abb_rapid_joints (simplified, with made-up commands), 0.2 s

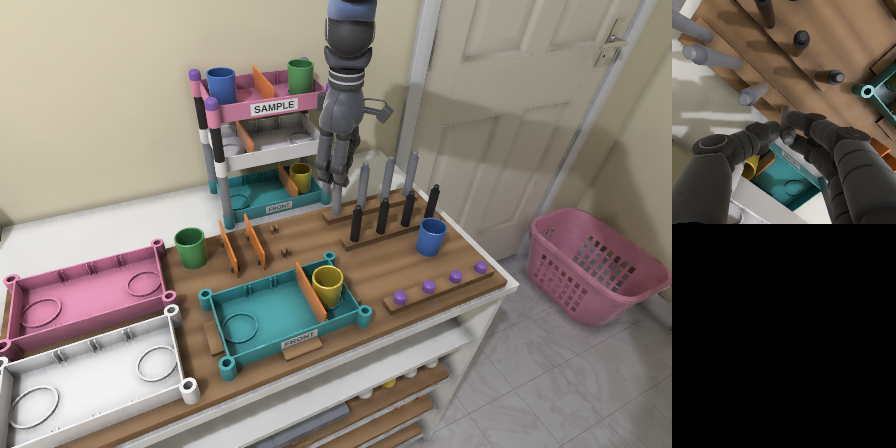R joints 119 45 -127 95 -73 18 28, 805 -396 133, 0 -1 -100, -32 95 0, 5, tips 0 -14 175, 15 11 177, -15 15 177. Torso joints 599. Base. Camera 383 116 577, 48 -58 -66, -74 -67 6
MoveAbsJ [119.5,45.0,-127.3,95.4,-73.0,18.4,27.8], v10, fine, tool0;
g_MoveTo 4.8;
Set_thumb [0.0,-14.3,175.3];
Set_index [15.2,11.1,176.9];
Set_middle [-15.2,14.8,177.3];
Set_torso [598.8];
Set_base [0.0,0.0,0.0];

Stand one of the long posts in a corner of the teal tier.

MoveAbsJ [120.9,44.8,-128.0,95.6,-73.2,19.4,27.8], v80, fine, tool0;
g_MoveTo 0.0;
Set_thumb [0.0,6.7,165.3];
Set_index [15.2,-3.9,170.9];
Set_middle [-15.2,-3.2,170.2];
Set_torso [599.9];
